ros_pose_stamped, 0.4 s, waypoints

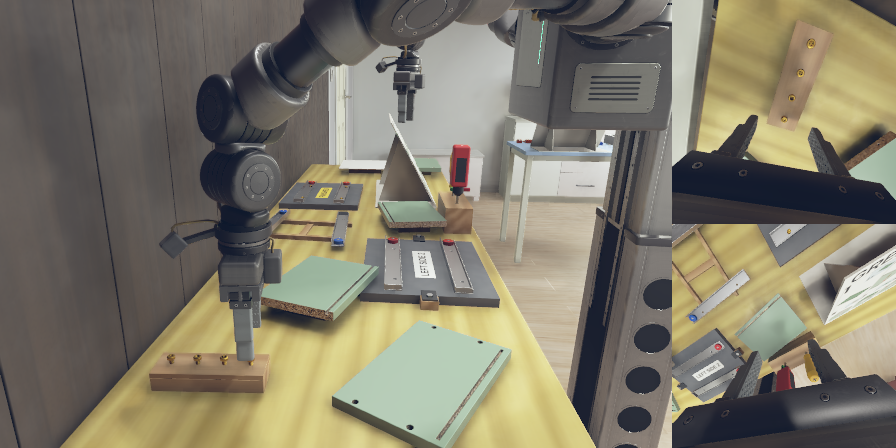R 367 -372 290, 0 0 -100, -25 -97 0, 64. L 540 451 74, 0 0 -100, 21 -98 0, 71. Base. Camera 335 978 396, 16 -94 -30, -99 -17 0
right_pose: {position: {x: 0.3666, y: -0.3721, z: 0.2904}, orientation: {x: 0.992, y: -0.128, z: 0.001, w: 0.001}}
right_gripper: {position: 0.0643}
left_pose: {position: {x: 0.5399, y: 0.4515, z: 0.0735}, orientation: {x: -0.994, y: -0.107, z: -0.002, w: 0.002}}
left_gripper: {position: 0.0707}
base: {forward: 0.0000, left: 0.0000, turn_left: 0.000}

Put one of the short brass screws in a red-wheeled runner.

right_pose: {position: {x: 0.3658, y: -0.3726, z: 0.2899}, orientation: {x: 0.992, y: -0.128, z: 0.001, w: 0.001}}
left_pose: {position: {x: 0.5391, y: 0.4514, z: 0.0743}, orientation: {x: -0.994, y: -0.106, z: -0.002, w: 0.002}}
left_gripper: {position: 0.0202}
base: {forward: 0.0001, left: 0.0000, turn_left: 0.000}
